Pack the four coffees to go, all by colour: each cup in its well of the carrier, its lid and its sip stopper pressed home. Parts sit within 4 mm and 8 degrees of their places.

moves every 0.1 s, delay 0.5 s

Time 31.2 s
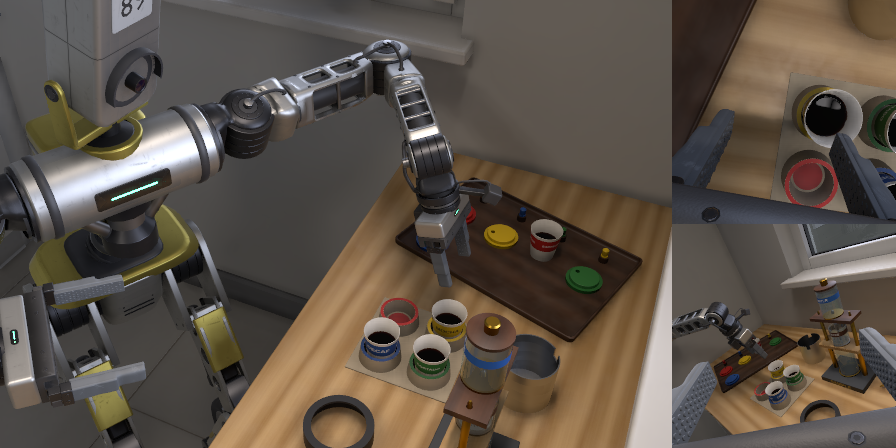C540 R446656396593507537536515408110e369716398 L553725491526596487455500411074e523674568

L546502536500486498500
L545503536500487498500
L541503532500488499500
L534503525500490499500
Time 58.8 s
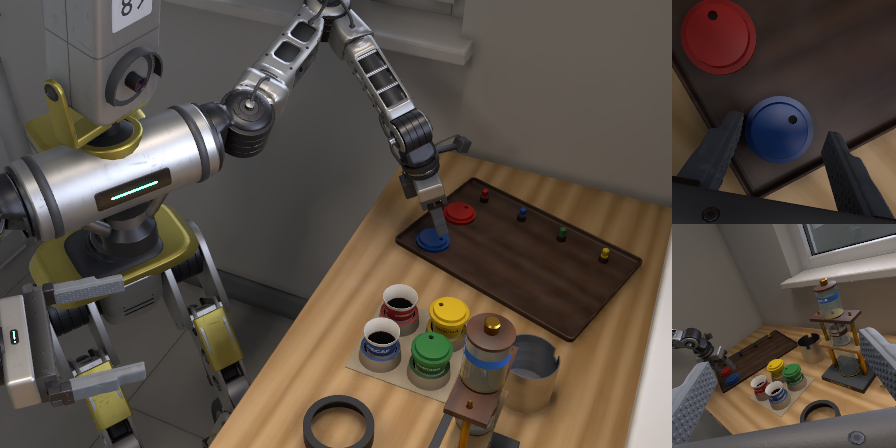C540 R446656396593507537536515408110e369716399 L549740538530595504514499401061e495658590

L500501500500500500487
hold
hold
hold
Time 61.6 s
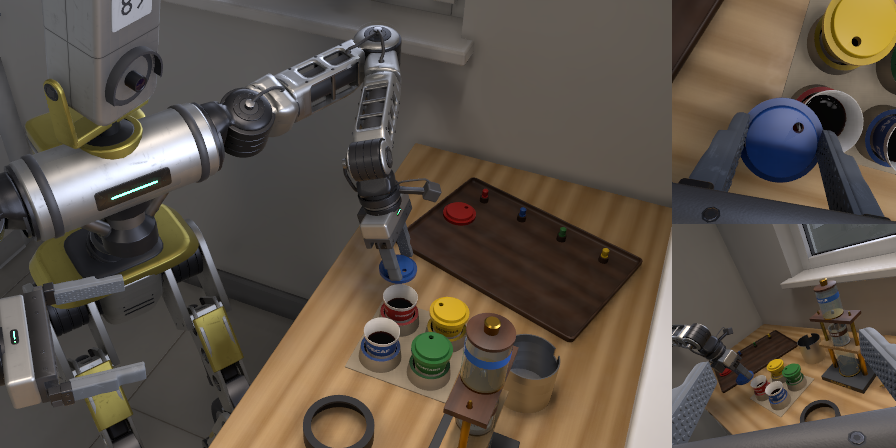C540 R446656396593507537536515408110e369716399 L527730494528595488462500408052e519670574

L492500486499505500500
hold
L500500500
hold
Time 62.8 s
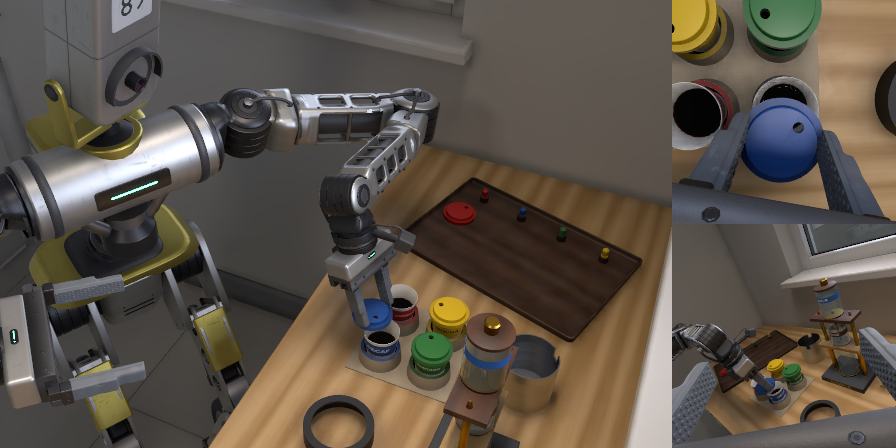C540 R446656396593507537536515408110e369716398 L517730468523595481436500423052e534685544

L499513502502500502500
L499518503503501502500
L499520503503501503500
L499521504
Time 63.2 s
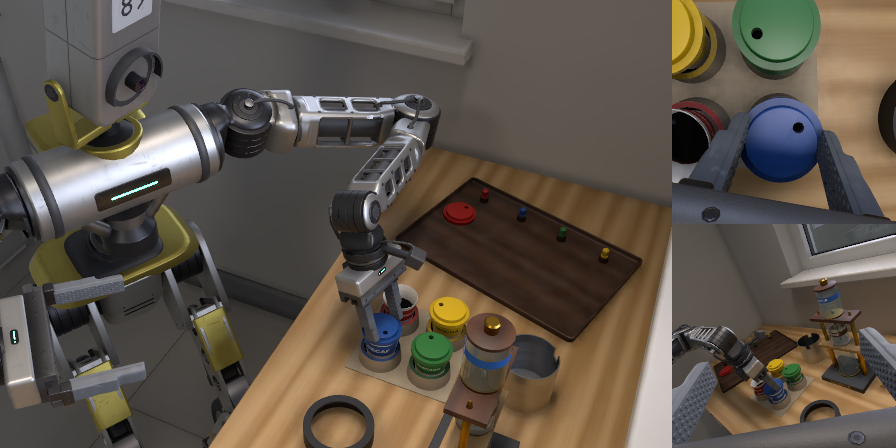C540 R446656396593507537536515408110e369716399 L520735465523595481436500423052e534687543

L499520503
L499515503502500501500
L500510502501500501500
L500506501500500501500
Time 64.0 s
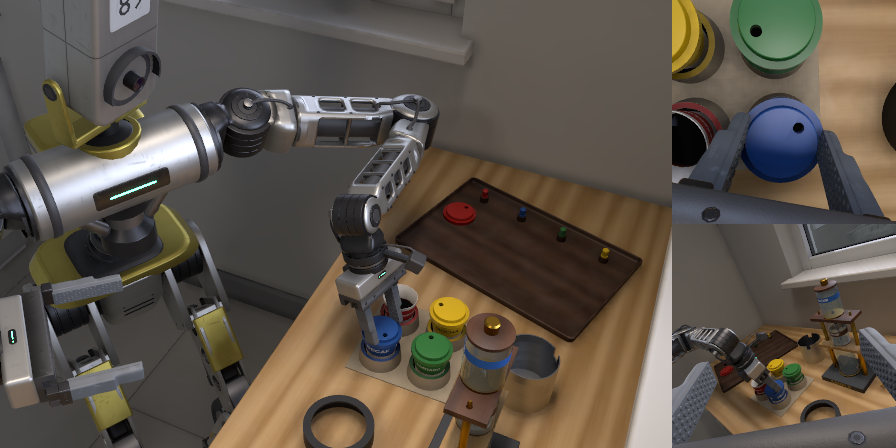C540 R445656396593507537536514408110e369716399 L520736465523595481435500424052e534688543

hold
L500502500500500500510
L500502500500500500509
hold
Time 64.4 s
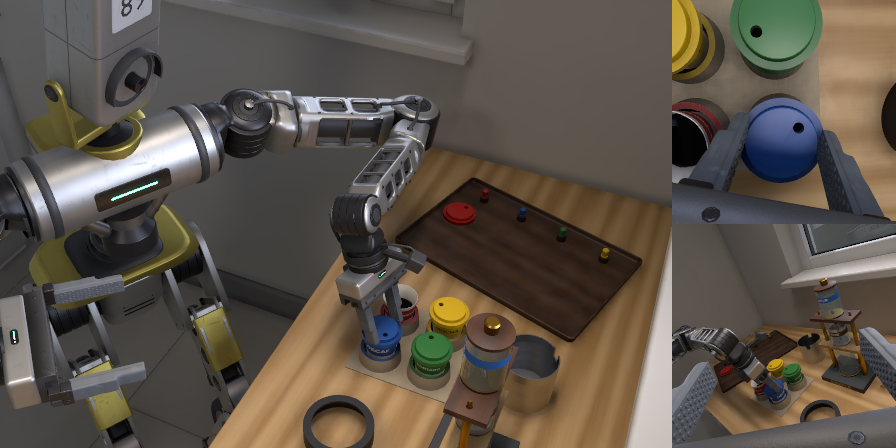C540 R446656396593507537536515408110e369716398 L520736465523595481435500424052e534688543

hold
L500501500
L500495500
L501488502500499500500
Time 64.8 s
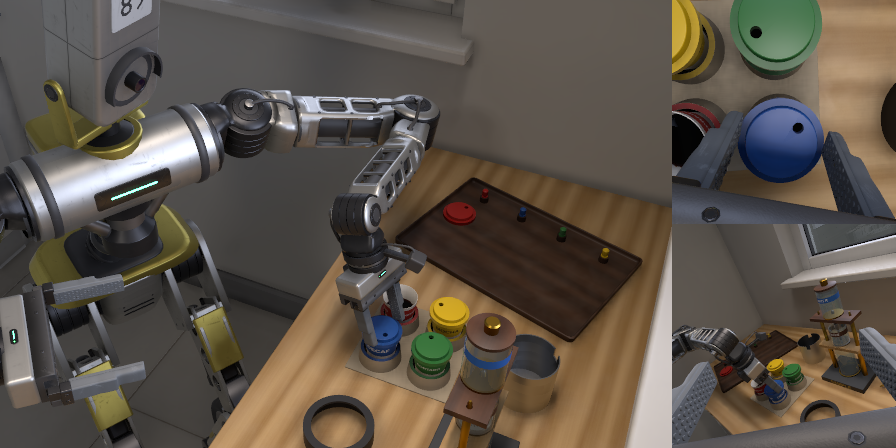C540 R446656396593507537536515408110e369716398 L520736465523595480435500424062e534688543

L504485510500497500500
L510487521500494500500
L517492534500491501500
L521497543500488501500
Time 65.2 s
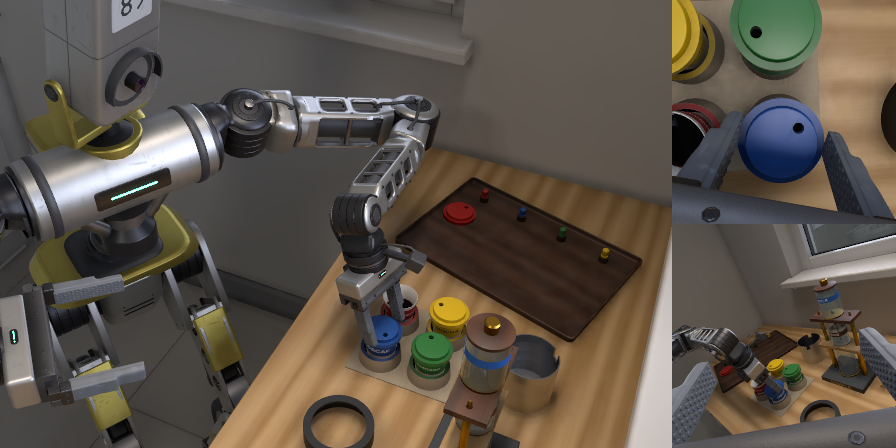C540 R446656396593507537536515408110e369716398 L520736465523595481435500424061e534688543

L523500548500487501500
L522502548501486501500
L523503548501486500500
L523505548500487500500
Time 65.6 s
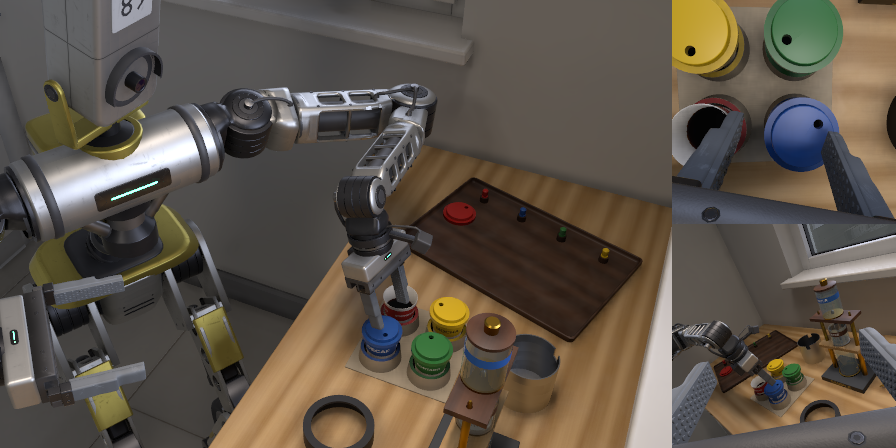C540 R446656396593507537536515408110e369716398 L523730471524595482440500420061e533685547

L523505548500487501500e467478531
L523506548501486501500e469484527
L523506547500486501500
L523506548500487500500
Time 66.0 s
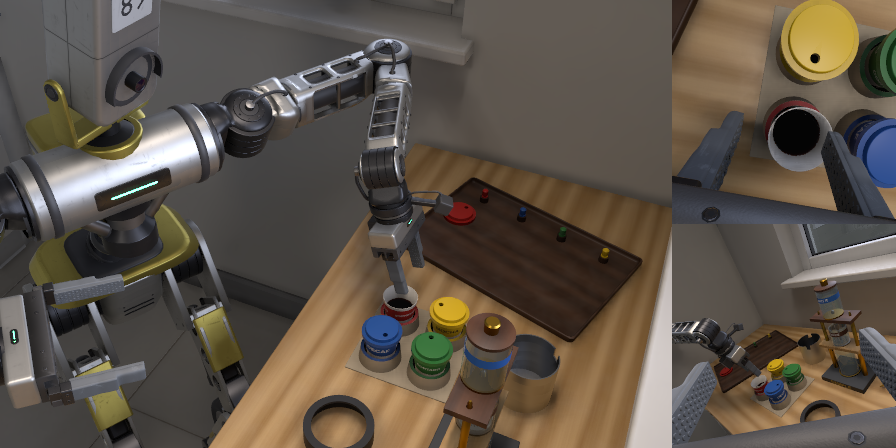C540 R446656396593507537536515408110e369716398 L533730491525596487458499409061e523674568

L523507548501487500500
L523507548501487501500
L522507547501487501500
L522507547500487500500e486497507
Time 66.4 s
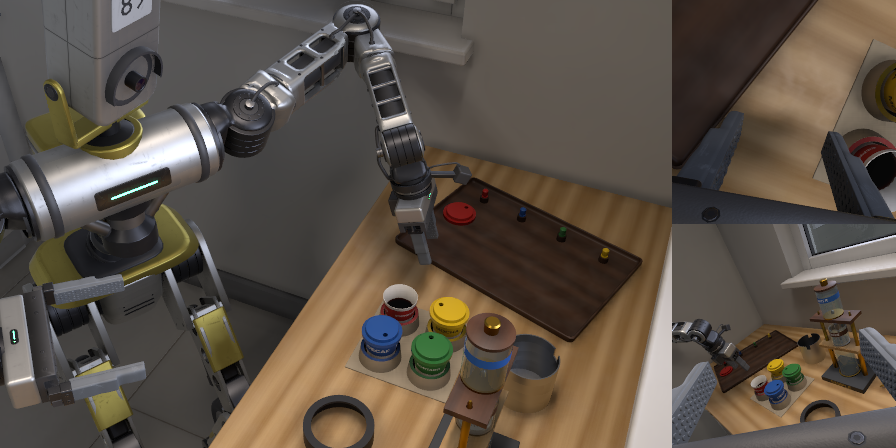C540 R446656396593507537536515408110e369716399 L543733512526596493476499403061e509664582

L522508547500486500500e491501505
L522508546501487501500e496503503
L518506538501490501500
L513504528500492500500
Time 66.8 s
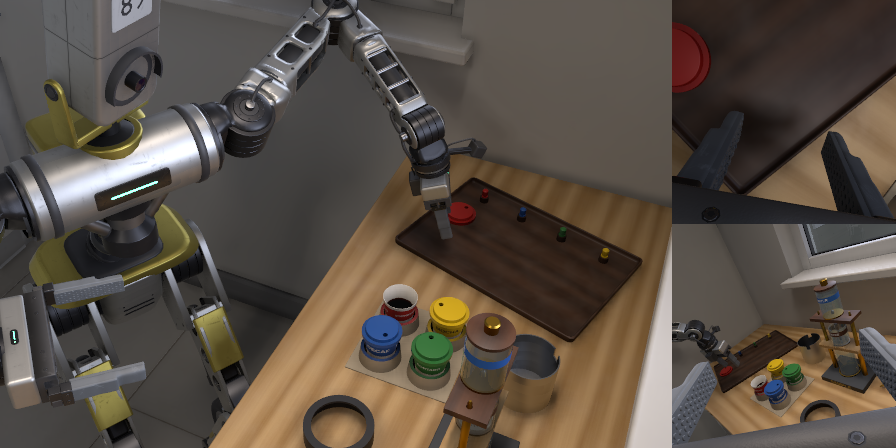C540 R446656396593507537536515408110e369716399 L553736533526596498496499400061e499659588

L507502515
L502501505
hold
hold
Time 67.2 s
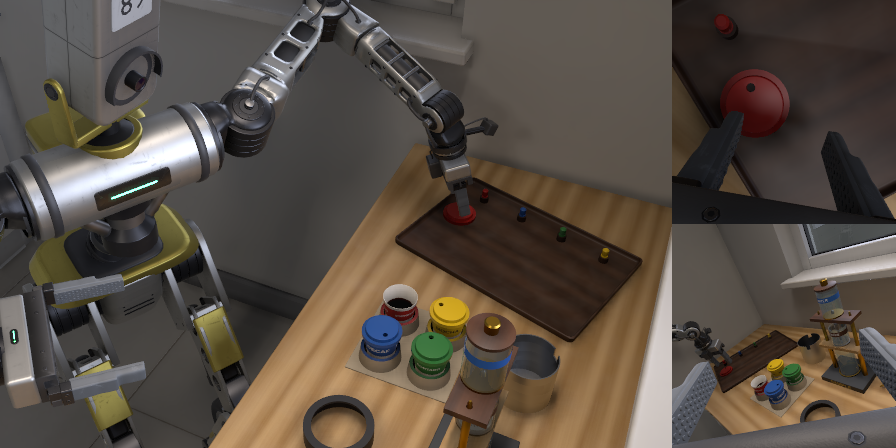C540 R446656396593507537536515408110e369716399 L562739553525597504515500401061e495658590

L500512499
L500524499
L500526500
L499520500
L499511500
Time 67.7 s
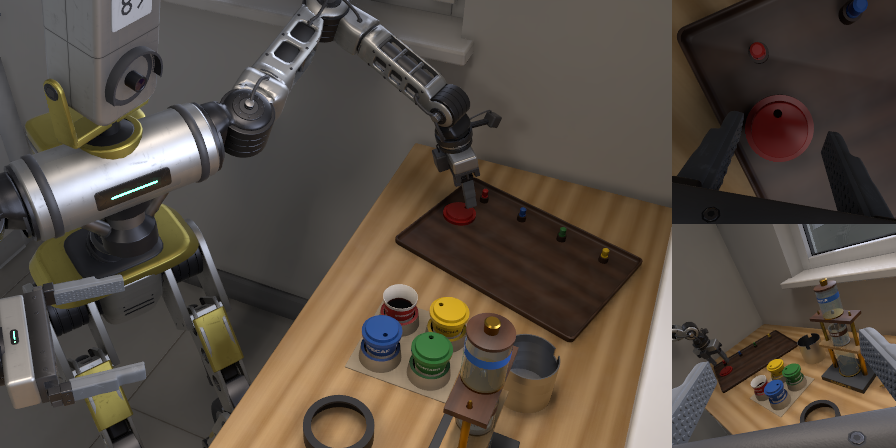C540 R446656396593507537536515408110e369716399 L564740558525597505520500402061e494658591

hold
hold
L500501500500500500488
hold
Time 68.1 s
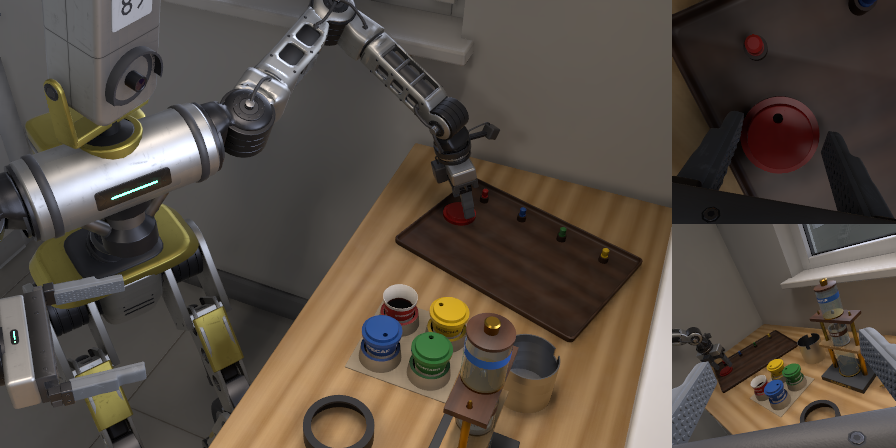C540 R446656396593507537536515408110e369716399 L564748558525597505520500402061e497660589

hold
hold
L500501499500500500495
hold
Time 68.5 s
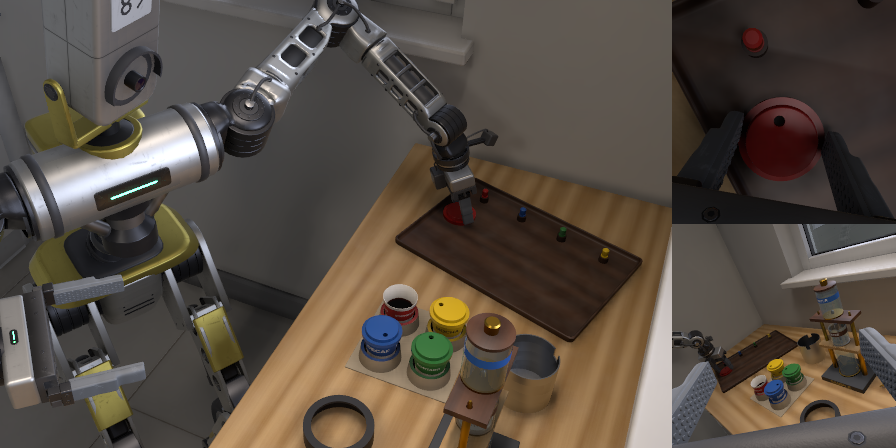C540 R446656396593507537536515408110e369716399 L564750558525597505520500402061e498660589

hold
L500491500
L499482498
L494477489500501500500
L488478478500503500500e493497503
L481481467500504500500e496497501
L476484458500506500500e501499499
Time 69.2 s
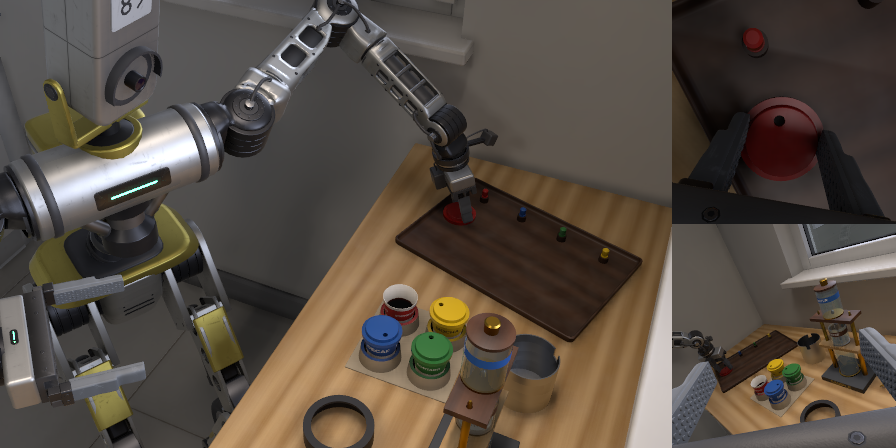C540 R446656396593507537536515408110e369716399 L564750558525597505520500402052e498660589

L473487454500506501500e507500496
L473490453500506501500e512504495
L473492453500506500500
L473492452500507500500
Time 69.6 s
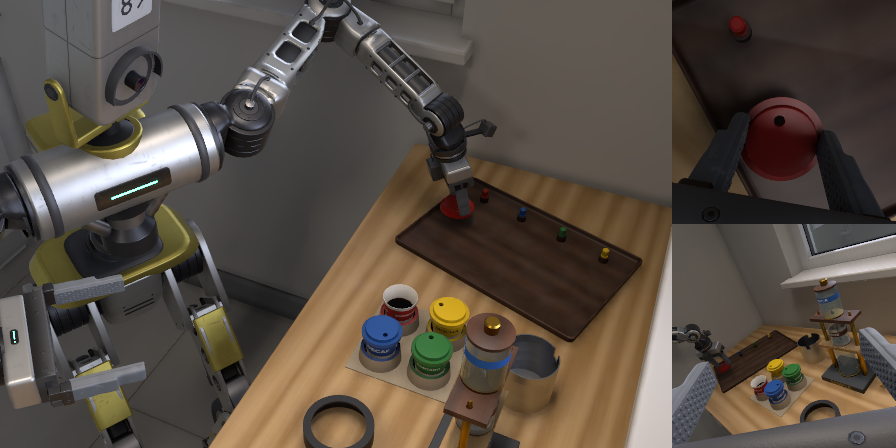C540 R446656396593507537536515408110e369716399 L561741552525597504518500402052e495658590

L472493453500507500500
L472494453499506501500
L473494453499506501500
L473495453500506500500
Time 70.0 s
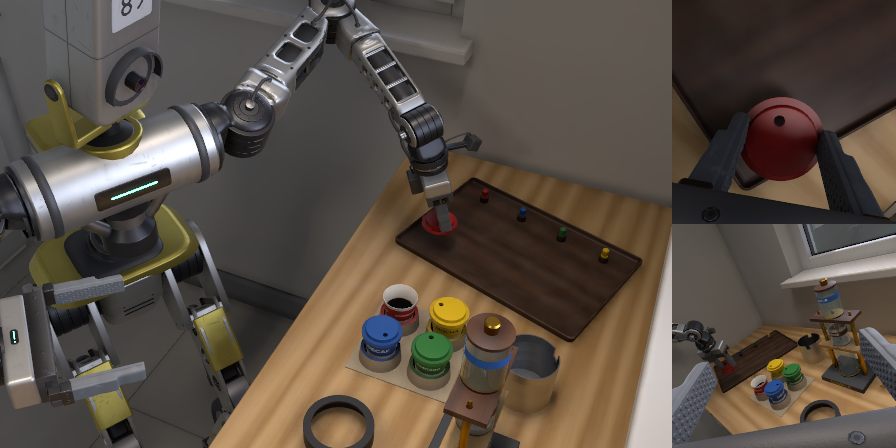C540 R446656396593507537536515408110e369716399 L549735532526597503509500400052e498658589

L473495453500507500500
L473495454500506500500
L477496461500505500500
L483498471500504500500
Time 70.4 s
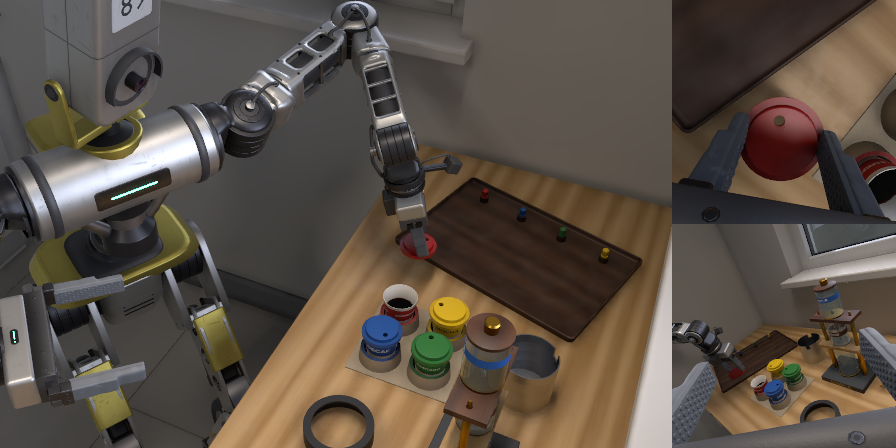C540 R446656396593507537536515408110e369716398 L537732511525597500499500400052e508663582

L492499484
hold
L500500500
hold
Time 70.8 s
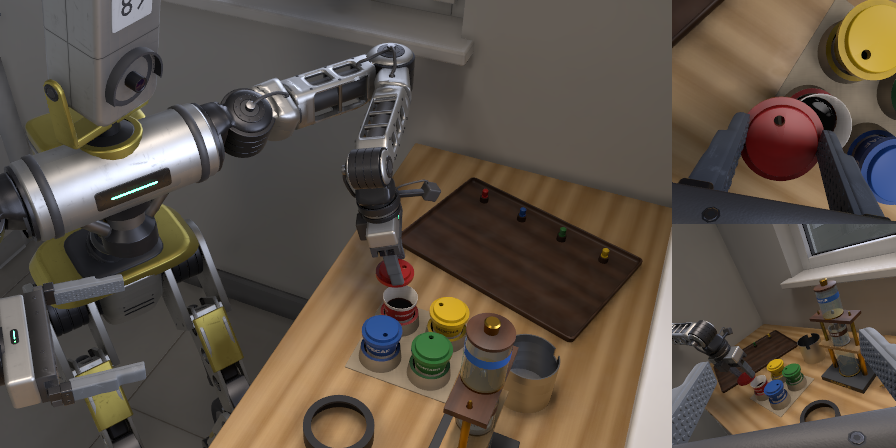C540 R446656396593507537536515408110e369716399 L526730492526597498490500400052e524675566

hold
hold
L508502499
L516505498
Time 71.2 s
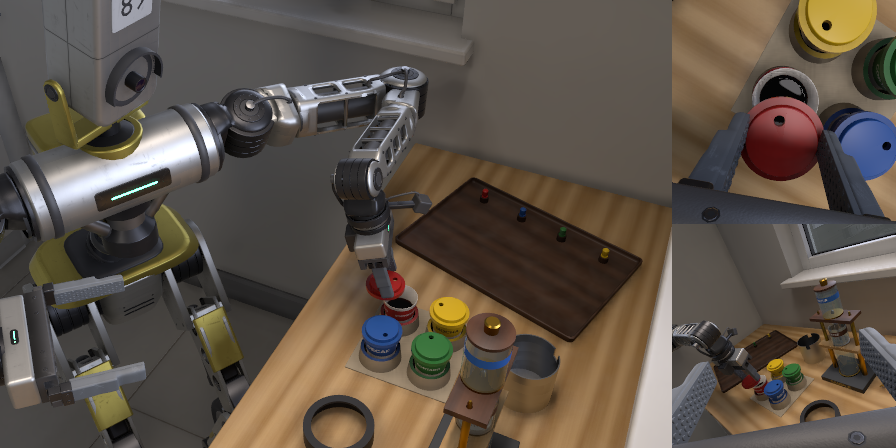C540 R446656396593507537536515408110e369716399 L523729486526597497488500401052e530681556

L517510499
L512513499
L506514499
L502513500
L499512501500501501500
